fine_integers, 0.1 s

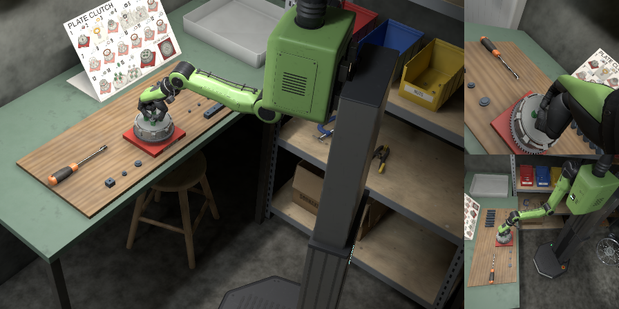R 554 -162 963, 0 0 -100, 100 -2 0, 0, tips 17 35 107, 19 54 109, 7 45 70, -10 41 62. Base. Camera -224 1238 2317, 24 -68 -69, -93 -37 4
55424,-16205,96327,-22434,-21971,8,0,1742,3459,10669,1861,5428,10912,675,4460,6971,-993,4098,6187,0,0,0

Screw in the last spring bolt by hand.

55399,-16228,96259,-22452,-21941,7,346,1842,3259,10569,1761,5928,10812,673,4458,6893,-993,4077,6116,-1,1,0
